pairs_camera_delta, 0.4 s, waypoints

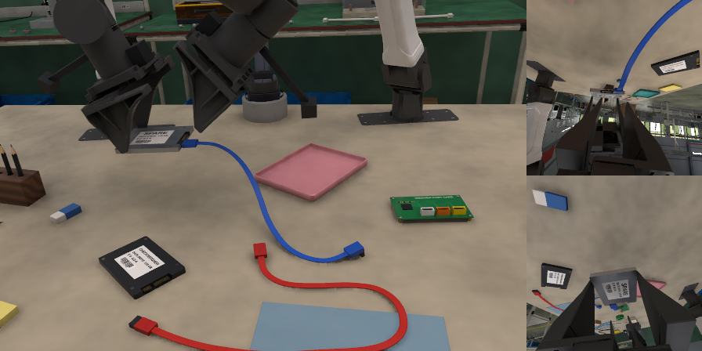R -199 -62 705, 42 80 43, 16 -53 83, 69. L -79 -78 658, -70 59 41, -17 42 -89, 38. Camera 362, -7 -89 -45

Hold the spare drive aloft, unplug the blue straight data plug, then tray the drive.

R: position x=+0 y=+0 z=+0 grip=-10 | L: position x=-10 y=+25 z=+11 rotation rx=+6.4 ry=+2.9 rz=-4.6 grip=+1
